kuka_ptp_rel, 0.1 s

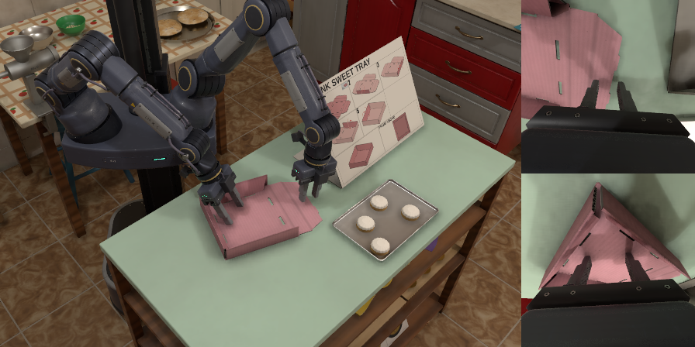R joints -48 66 2 82 -23 22 5, 418 272 18, 21 41 -89, -88 47 0, 60. L joints 30 26 -14 96 -5 47 -16, 383 482 28, 4 -9 -100, -40 91 -9, 32. Torso joints 501. Base. Camera 1361 259 1064, -72 7 -69, 8 100 1

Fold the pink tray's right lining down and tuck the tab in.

R: GRIP(59.7)
